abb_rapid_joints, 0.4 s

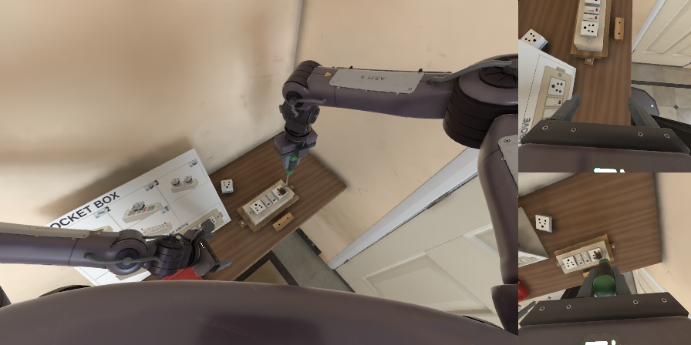R joints 94 13 -114 73 -69 10 122, 543 -65 207, 0 0 -100, 49 -87 0, 29. L joints 58 67 -122 126 -2 -34 -119, 293 138 92, 32 -37 -87, -75 -66 0, 88. Torso joints 928. Base. Head 4 57. Camera 126 7 776, 55 4 -84, 7 -100 0
T_ROB_R: MoveAbsJ [93.9,13.0,-114.1,73.2,-68.6,9.8,122.2], vmax, fine, tool0;
T_ROB_R: g_MoveTo 28.9;
T_ROB_L: MoveAbsJ [57.7,66.7,-122.2,126.1,-2.5,-33.6,-119.3], vmax, fine, tool0;
T_ROB_L: g_MoveTo 88.3;
Set_torso [927.6];
Set_base [0.0,0.0,0.0];
Set_head [4.0,56.6];

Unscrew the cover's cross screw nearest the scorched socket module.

T_ROB_R: MoveAbsJ [98.7,10.7,-123.3,74.9,-61.0,16.1,72.1], vmax, fine, tool0;
T_ROB_R: g_MoveTo 0.0;
T_ROB_L: MoveAbsJ [57.6,66.5,-122.1,125.8,-2.6,-33.5,-119.2], vmax, fine, tool0;
